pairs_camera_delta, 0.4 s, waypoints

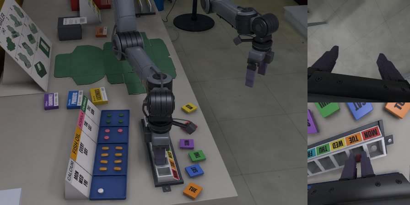R 19 169 1168, 0 81 59, 3 59 -81, 15. L 379 -94 1429, 0 81 59, 61 -47 64, 94. Base. Camera 1669, 0 -81 -59

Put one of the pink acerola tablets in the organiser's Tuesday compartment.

R: position x=-2 y=-3 z=+2 rotation rx=+0.0 ry=+0.0 rz=-0.1 grip=+9 | L: position x=+0 y=+0 z=+0 | base forward=+0 left=+0 turn_left=+0.0
